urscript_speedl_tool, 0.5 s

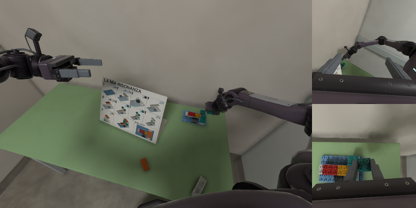R 352 666 539, 6 88 47, 99 0 -13, 30. L -200 234 364, 100 7 7, 9 -30 -95, 110. Base. Head -16 48. Camera 751, 0 75 67, 100 0 0

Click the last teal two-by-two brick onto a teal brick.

speedl(in_tool([0.014, -0.060, 0.021, -0.10, 0.00, 0.18]), a=5) # right
rq_move(255) # right
speedl(in_tool([0.000, 0.000, 0.000, 0.00, 0.00, 0.00]), a=5) # left
rq_move(0) # left
set_base([0.000, 0.000, 0.000])
set_head([0.00, 0.00])
